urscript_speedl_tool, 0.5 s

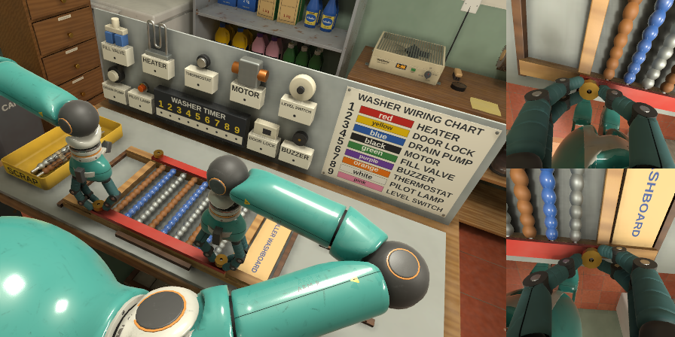R 2 643 468, 0 100 0, 96 0 -26, 18, tips 0 -18 145, 12 17 147, -12 16 146. L -293 643 600, 0 100 0, 97 0 -23, 17, tips 0 18 145, 12 -17 147, -12 -17 146. Base. Camera 710, 7 64 77, 99 -11 0

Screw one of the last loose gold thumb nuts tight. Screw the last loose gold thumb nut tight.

speedl(in_tool([0.002, 0.000, 0.000, 0.00, 0.00, 2.21]), a=5) # right
rq_move(249) # right
set_thumb([0.000, 0.000, 0.000]) # right
set_index([0.000, 0.000, 0.000]) # right
set_middle([0.000, 0.000, 0.000]) # right
speedl(in_tool([-0.004, -0.002, 0.001, 0.01, 0.01, 2.21]), a=5) # left
rq_move(250) # left
set_thumb([0.000, 0.000, 0.000]) # left
set_index([0.000, 0.002, -0.002]) # left
set_middle([0.000, 0.000, 0.000]) # left
set_base([0.000, 0.000, 0.000])
